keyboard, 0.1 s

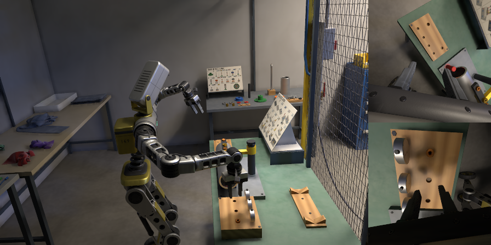R 162 841 1215, -1 100 1, -98 0 -22, 37. L 37 676 1987, 41 91 3, 61 -25 -75, 56. Base. Camera 1775, -3 35 94, 100 10 0

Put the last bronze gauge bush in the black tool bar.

R> f13 s20
